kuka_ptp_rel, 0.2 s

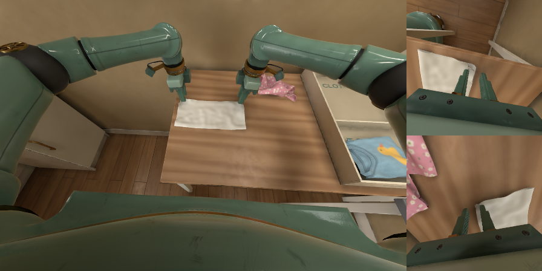R joints 93 27 -93 81 117 -95 -8, 564 -130 28, -4 8 -100, -100 0 4, 26. L joints 92 25 -91 81 115 -96 -5, 561 108 30, -2 -9 -100, 100 -1 -2, 26. Torso joints 247. Base. Head 3 64. Camera 168 3 460, 44 3 -90, 6 -100 0

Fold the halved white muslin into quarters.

R: PTP_REL {A1 -0.05, A2 0.25, A3 0.01, A4 0.44, A5 -3.87, A6 2.74, A7 -0.20}
L: PTP_REL {A1 -0.36, A2 0.12, A3 0.50, A4 0.13, A5 -3.62, A6 1.99, A7 -0.62}
